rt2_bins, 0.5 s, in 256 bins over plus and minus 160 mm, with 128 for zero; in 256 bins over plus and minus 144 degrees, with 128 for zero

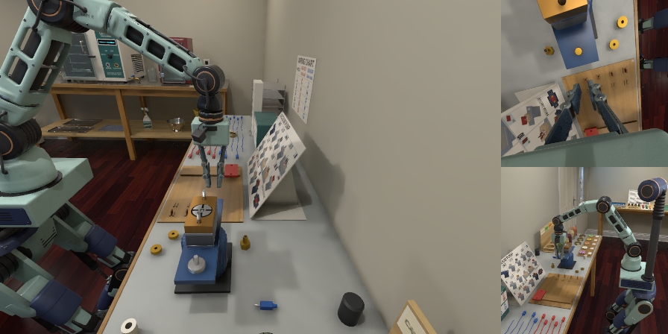R 561 -9 156, 0 0 -100, -100 0 0, 19. Base. Camera 631 -600 514, 6 88 -47, 100 -5 3

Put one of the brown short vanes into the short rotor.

0 129 149 64 128 128 128 219 128 128 128
